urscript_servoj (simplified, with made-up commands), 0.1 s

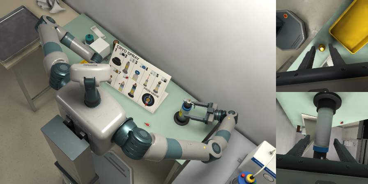R joints 52 39 -65 51 -45 93 -111, 592 -231 144, -32 89 -34, -94 -34 0, 88. L joints 67 65 -114 122 54 -59 29, 385 360 23, 0 0 -100, 65 76 0, 48. Torso joints 900. Base. Camera -309 -488 1761, 41 30 -86, 67 -74 7
right: servoj([0.8995, 0.6730, -1.1368, 0.8901, -0.7800, 1.6151, -1.9430])
right: rq_move(79)
left: servoj([1.1723, 1.1289, -1.9961, 2.1261, 0.9359, -1.0339, 0.5051])
left: rq_move(159)
set_torso([0.900])
set_base([0.000, 0.000, 0.0000])

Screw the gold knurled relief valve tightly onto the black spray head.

right: servoj([0.8741, 0.6705, -1.1350, 0.9474, -0.7842, 1.5613, -1.9236])
left: servoj([1.1604, 1.1217, -1.9963, 2.1146, 0.9249, -1.0243, 0.5094])
set_base([0.000, 0.000, -0.0003])
